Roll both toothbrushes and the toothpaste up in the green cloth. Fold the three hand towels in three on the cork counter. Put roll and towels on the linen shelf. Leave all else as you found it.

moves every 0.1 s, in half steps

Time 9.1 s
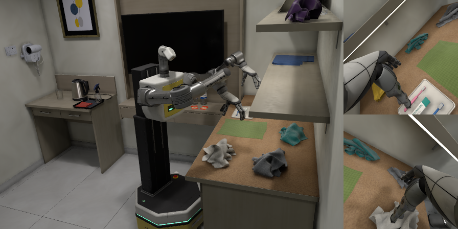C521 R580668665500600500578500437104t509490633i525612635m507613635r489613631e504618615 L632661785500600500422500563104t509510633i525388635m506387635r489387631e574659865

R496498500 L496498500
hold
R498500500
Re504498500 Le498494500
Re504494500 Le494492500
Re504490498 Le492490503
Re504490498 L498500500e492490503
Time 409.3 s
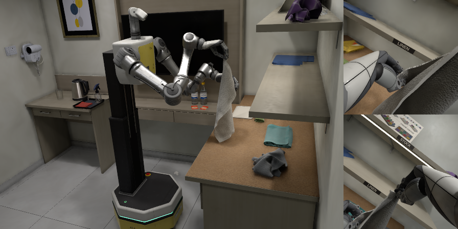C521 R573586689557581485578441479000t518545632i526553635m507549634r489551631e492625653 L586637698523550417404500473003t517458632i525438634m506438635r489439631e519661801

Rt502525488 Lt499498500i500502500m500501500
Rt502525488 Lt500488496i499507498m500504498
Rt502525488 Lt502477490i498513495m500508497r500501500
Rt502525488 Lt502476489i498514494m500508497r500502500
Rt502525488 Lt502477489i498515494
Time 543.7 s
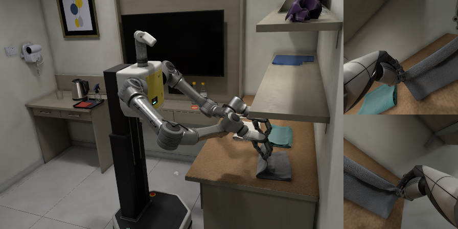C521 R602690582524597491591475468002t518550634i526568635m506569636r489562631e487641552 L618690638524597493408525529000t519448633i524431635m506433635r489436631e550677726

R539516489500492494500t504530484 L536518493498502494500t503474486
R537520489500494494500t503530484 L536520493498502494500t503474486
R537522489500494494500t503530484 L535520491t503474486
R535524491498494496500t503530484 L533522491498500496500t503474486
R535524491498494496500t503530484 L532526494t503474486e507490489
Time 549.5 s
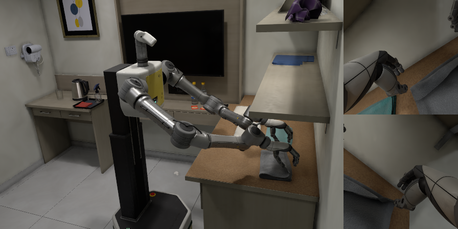C521 R630698574536593491590462476040t514523634i525579635m507579635r489579631e502648568 L644698633535593489412537530038t514476634i525422635m507422635r489421631e555670720

R492504525497502492500i500507500m500507500r500507500 L499494516500508502500t500501500
R490508533499504492500t499496500m500504500r500504500 L497494518500510504500
R492506533499504492500 L499492520500512504500
R494510533498502494500 L500494522500512502500
R496510530498502496500 L502494524500510502500
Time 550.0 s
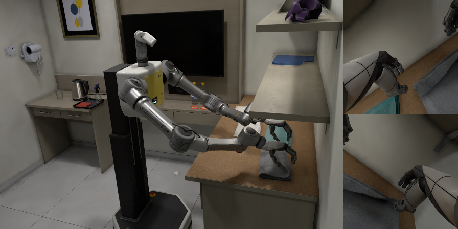C521 R628700581542590488587457475054t513516634i525586635m507586635r489586631e500654571 L644697636532594486414535538039t514477634i525421635m507421635r489421631e557669727

R498516528 L502494524502510502500
R500518526500500498500 L504494524502510502500
R500524522 L504496524500512502500
R500526522 L504496526500512502500
R500522522 L504494528500512502500
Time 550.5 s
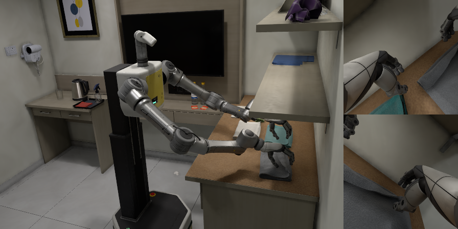C521 R629706588543590488586455475054t513516634i525586635m507586635r489587631e501660576 L645696643529594484418533547039t514477634i525421635m507421635r489421631e559667734

R503516520 L504494528500512502500
R509510513 L504494526500512502500
R517504507 L506496524500512502500
R526500502 L506494524500512500500
R532498498 L504494524500512500500
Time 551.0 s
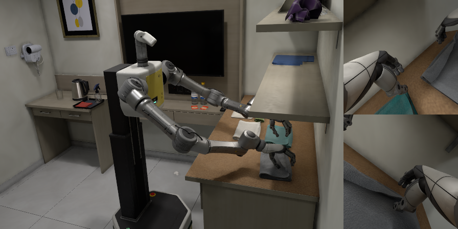C521 R633709590543590488586455475054t513516634i525586635m507586635r489587631e504661582 L647695649526595482423532556039t514477634i525421635m507421635r489421631e561664743

R534498499 L504496526502512502500
R532498502 L504498526502514502500
R527500508 L504496528502518502500
R523500514 L504498532504518500500
R522498522 L504496532504520500500e516462531
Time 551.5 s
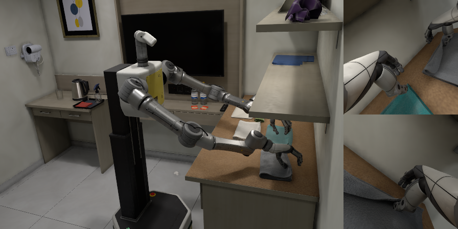C521 R641710592543590488586456475054t513516634i525586635m507586635r489587631e512659592 L648695656522595480431530566039t514477634i525421635m507421635r489421631e563659751

R518498527 L502498530504520498500e518460527
R512498531 L502494524504516498500
R509498533 L499496520504514500500
R505500536t500499500e517494537 L499498516504514500500
R503498538 L501496516504512498500
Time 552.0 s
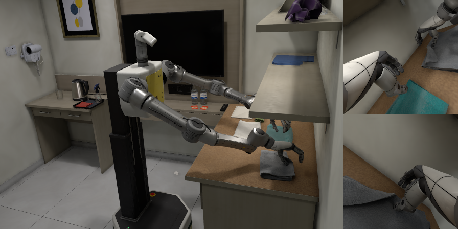C521 R646711600543590488586455475054t513516634i525586635m507586635r489587631e516658601 L649695662521596480442528577039t514477634i525421635m507421635r489421631e566651758

R503498536 L501498514504510498500
R503496534 L499496510502510500500
R500496524 L497496508502508500500
R497498516 L496496504
R496498506
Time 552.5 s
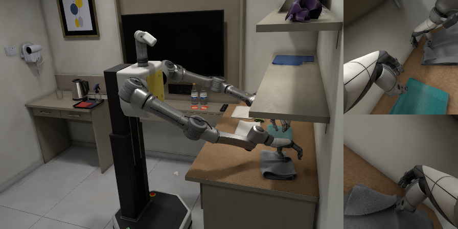C521 R647711607543589487586455475054t513515634i525586635m507586635r489587631e518657606 L650695665521596481448527581039t514477634i525421635m506421635r489421631e567647760

hold
hold
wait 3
L496498496
hold
Rt500500499 L496496496
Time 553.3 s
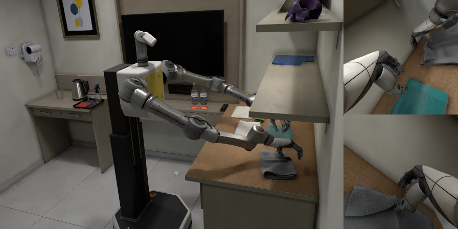C521 R647711607543589487586455475054t513515634i525586635m507586635r489587631e518657607 L650695665520596481448527581039t514477634i525421635m506421635r489421631e567647760

L496496498
hold
R494496500 L496498500500502500500
R492496503500498500500
R488494505500494500500t500500501 L498498502500504498500
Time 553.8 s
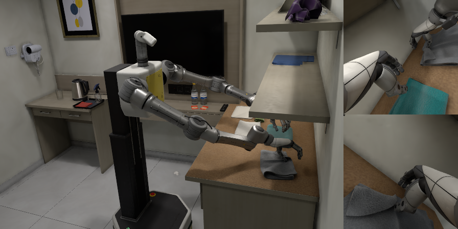C521 R647711608543590488586455475054t513516633i525586635m507586635r489587631e518657606 L650695665520596481449527582039t514477634i525421635m506421635r489421631e568647760

R487490509500490500500 L498498506502504498500
R485488511500488500500 L497496508502506498500
R487490513502488500500 L496496506502506498500
R488492507502492500500 L496498504
R492494505 L498498502500502500500
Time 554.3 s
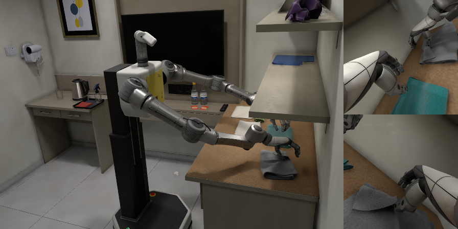C521 R645709611544590492588456483054t513516634i525586635m507586635r489587631e516658600 L650695666521596481453527584039t514477634i525421635m506421635r489421631e568645761

R494496500500498500500
hold
hold
hold
hold
R494496496
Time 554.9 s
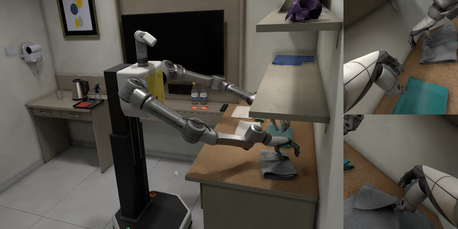C521 R645709611544590492588456484054t513516634i525586635m507586635r489587631e515658599 L650695666521596481453527584039t514477634i525421635m506421635r489421631e568645761

hold
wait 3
R496496500
L496496498
Re504502502 Le504502494
R496496498e506508496 Le506506496
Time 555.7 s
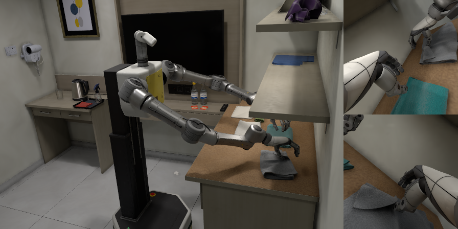C521 R644709610544590492588456484054t513516634i525586635m507586635r489587631e515658598 L650695666521596481453527584039t514477634i525421635m506421635r489421631e568645761

R496496498e505512492 Le506512498
Re505514492 Le506514498
Re505516490 Le506516498
Re505518490 L496496500e506518498
Re507518487 Le508520497
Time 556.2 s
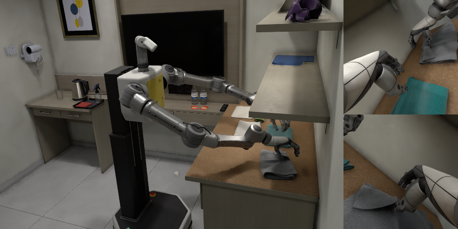C521 R644709610544590492588456484054t513516634i525586635m507586635r489587631e515662593 L650695666521596481453527584039t514477634i525421635m506421635r489421631e569649763

Re507520487 Le508520497
Re507522487 Le508522497
Re507520489 Le508522497
Re507520491 Le508522495
Re507520491 Le508522495
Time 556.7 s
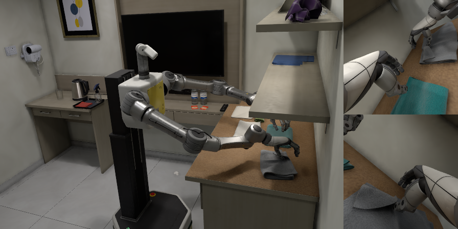C521 R644709610544590492588456484054t513516634i525586635m507586635r489587631e516668588 L650695666521596481453527584039t514477634i525421635m506421635r489421631e571654764

Re508518493 Le508522495
Re508516495 Le506518496
Re506514498 Le506516494
Re506512500 Le506514494
L496500498
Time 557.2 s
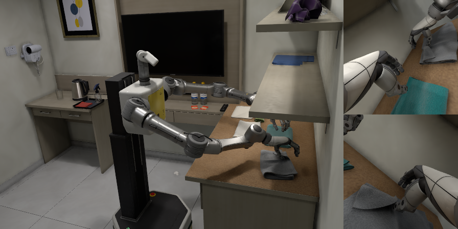C521 R644708610544590492588456484054t513516634i525586635m507586635r489587631e517672585 L650695666521596481453527584039t514477634i525421635m506421635r489421631e572658765

R498500500e504506504 Le503508492
hold
hold
hold
R496498498
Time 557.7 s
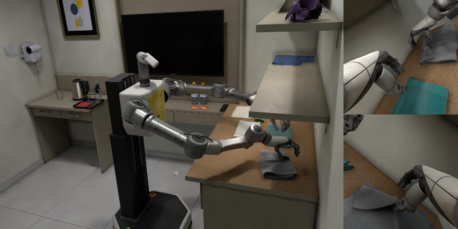C521 R644709610544590492588456484054t513516634i525586635m507586635r489587631e517672585 L650695666521596481453527584039t514477634i525421635m506421635r489421631e572659765

hold
R496498500
R493500509500496500500 L498498502502502498500
R489500519500490498500 L496498506502504498500
R490502527500484498500 L497498510502506498500
R492502533500480500500 L497498510500508498500
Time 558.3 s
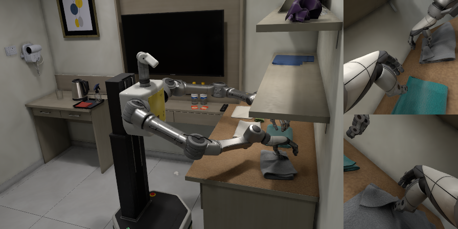C521 R643709614545589495589455489054t513516634i525586635m507586635r489587631e516673584 L650695667521596481455527585039t514477634i525421635m506421635r489421631e572659766

R501500534500480500500 L499496510500510498500
R510498531502482498500 L499498510500508500500
R518498527502484498500 L499498508500508500500
R520498523502486498500 L496498506500508500500
R520498521500490496500 L496496504500506500500
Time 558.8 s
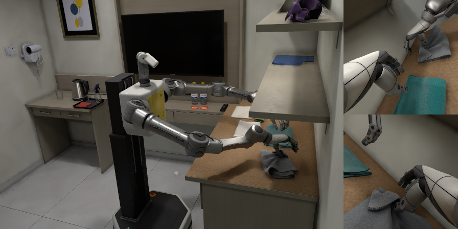C521 R647709622545589502589455503054t513515634i525586635m507586635r489587631e519671587 L650695670520596479462527589039t514477634i525421635m506421635r489421631e571657767

R517498517500494496500 L496496504500506500500
R517496515500494498500 L496498504502506498500
R519496513 L496498504502506498500
R519494511502496498500 L496498502502504498500
R519496511502496496500 L496498502
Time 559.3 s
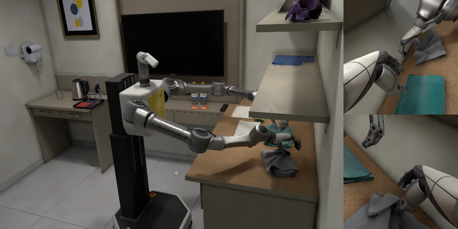C521 R652709626546588505588453508055t513515634i525586635m507586635r489587631e522669594 L650695671520596479467527590039t514477634i525421635m506421635r489421631e571657768

R523494506t500502499 L496498500500502500500
R524494504500498496500
R522492502502498494500
R518490501502498494500t500501500
R510480497502500494500 L496498498
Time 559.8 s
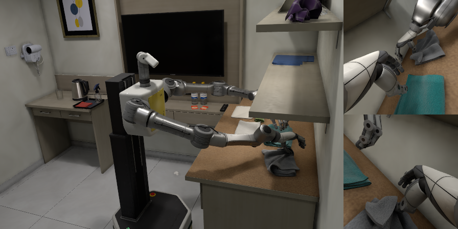C521 R659708627549587506586450510053t513516633i525586635m507586635r489587631e526668603 L650695671520596479468527591039t514477634i525421635m506421635r489421631e571657768

R502472496t500499501
R494470496500500496500
R494472496
R494482496
hold
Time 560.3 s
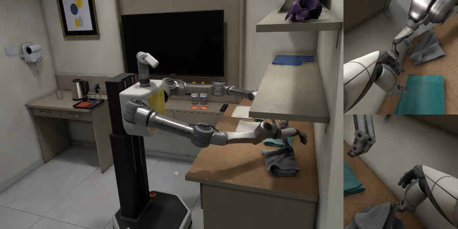C521 R660702626552585506585448510054t513515634i525586635m507586635r489587631e526666601 L650695671520596479468527591039t514477634i525421635m506421635r489421631e571657768

hold
hold
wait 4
R485492491500502502500t501503500i500497500m500497500r500497500 L492496495500496500500r500502500
R478486480500506504500t501505500i500495500m500495500r500495500 L485496489500492500500t500495500i500502500m500502500
R467476462500510506500t501505500m500495500r500495500e488478451 L474494480498486500500t500499500i500501500r500501500
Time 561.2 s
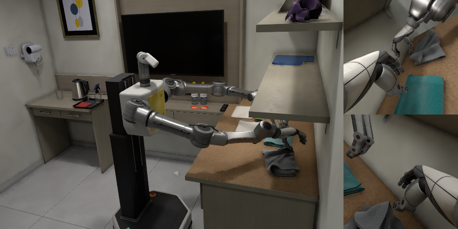C521 R659701625551586506585449509051t513517634i525584635m507584635r489585631e525665597 L649695671520596479466527590039t514477634i525421635m506421635r489422631e571657768

R458472453499512508500t501505500i500495500m500495500r500495500 L468492470496480502500t500497500i500502500
R454470443499516510500t501504500i500496500m500495500r500495500 L463492465494476502500t500501500
R452474443499516512500t500500499i500501500m499500500 L461496463494474502500
R456482445501516512500t500507499i500497500m500498500 L465498462492474501500
R458490449501514510500t500501500i500499500 L467498460492474501500
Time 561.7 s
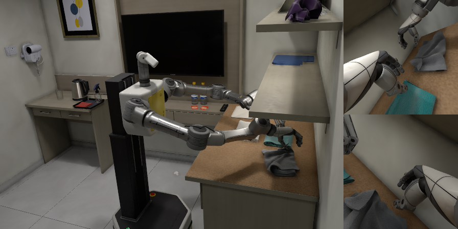C521 R648695611544590499590456497039t514524634i525579635m506578635r489577631e519659581 L641694662523595479447530579035t514475634i525424635m506423635r489422631e570664767

R458498447501514510500t500502500m500499500e481484461 L467502458492474499500
R458500445501516510500t500509498i500494499m500496499 L464504453492470499500
R458500443501516508500t500501500i500499500m500499500 L464506451490468497500
R458500447501516508500t499497501m500501501 L464506449490468495500
R462500451501514508500m500502501 L468506454492470495500e490550441
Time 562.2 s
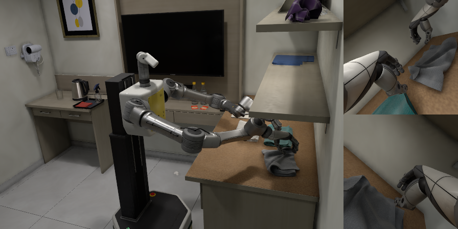C521 R637695597537593494591463484032t515527634i525575635m506576635r489577631e512657570 L633695650530593478429537560036t514475634i525424635m506423635r489422631e567679757

R467500458501512508500m500501500 L471506458492474495500e492538444
R476500468500510506500 L478504470494480496500e493530454
R484500479 L484502479496486496500
R491498491 L491500491
R496498496500502500500
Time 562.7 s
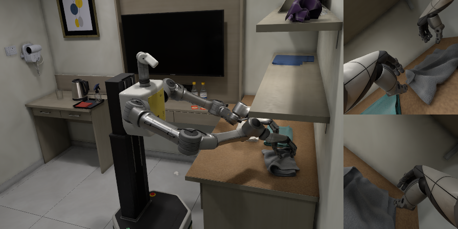C521 R632696590532594492591467477035t514525634i525576635m506577635r489577631e509656566 L628696643536591479422542546036t514475634i525424635m506423635r489422631e565686748

hold
R498498502
hold
hold
R498498502
R500498502 L500498502
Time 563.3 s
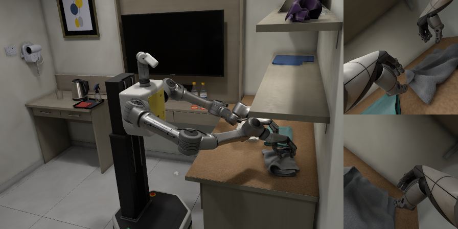C521 R632696590532594492591467476035t514525634i525576635m506577635r489577631e509656566 L628696643536591479422542546036t514475634i525424635m506423635r489422631e565686748

hold
hold
hold
R492496499t500501500m500499500r500499500 L500506496498498498500
R488496497 L502514494498496494500
R479494494 L503524488495492490500
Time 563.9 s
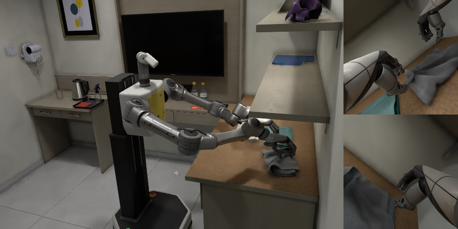C521 R631695589532594492591466476034t514525634i525576635m506576635r489576631e508656565 L629698643538590478422544545036t514475634i525424635m506423635r489422631e565688747

R473494492 L505530486493490488500
R471492490 L507534483493490488500
R473492488e487490483 L509530485495492488500
R477492492 L509524487495492490500
R479492492 L509520489497492492500
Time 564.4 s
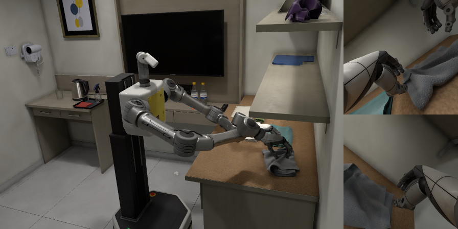C521 R625694587533594492591466476034t514526634i525576635m506576635r489576631e503655560 L632705639547585478423552537036t514475634i525424635m506423635r489422631e560696741

R482494495 L509514491497494492500
R483494493 L509514491498496494500
R484494495 L510510493498496496500
R484494495 L512506493498496496500
R484494495 L514502493
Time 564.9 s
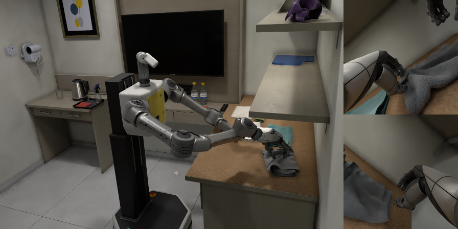C521 R621693585533594492591466476034t514526634i525576635m506576635r489576631e500654557 L635709636552582478424557532036t514475634i525424635m506423635r489422631e558699737

R484494495 L518500493
R484494495 L519498493
R482494495 L519498493
R484496495 L518498493e509486485
R486496497 L516498493
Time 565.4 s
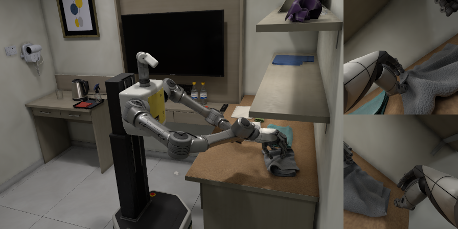C521 R617692583533594492591466476034t514526634i525576635m506576635r489576631e497654554 L640710634553582478424557531036t514475634i525424635m506423635r489422631e559697733

R490496499 L514498495
R492496499 L510498497
hold
hold
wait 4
L498498504
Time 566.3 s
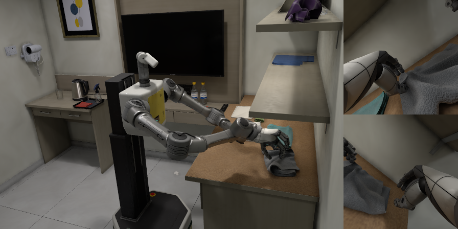C521 R616692583532594492591467476034t514526634i525576635m506576635r489576631e496654553 L643710633553582478424557531036t514475634i525424635m506423635r489422631e560696732

hold
hold
hold
Lt500497500i500503500m500504500r500503500
L500498500t501496500i500505500m500505500r500505500
Lm500505500r500505500
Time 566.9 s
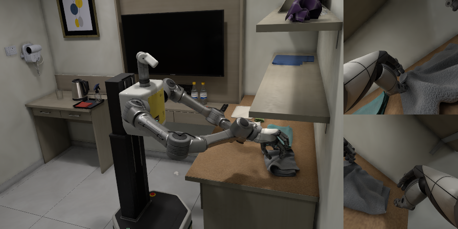C521 R616692583532594492591467476034t514526634i525576635m506576635r489576631e496654553 L643710633553582478424557531030t515473634i525426635m506426635r489425631e560696732

Lt501497500i500505500m500505500r500505500
Lt500497500i500505500m500505500r500505500
Lt500497500i500505500m500505500r500505500
Lt501497500i500505500m500505500r500505500
Lt501496500i500505500m500505500r500505500
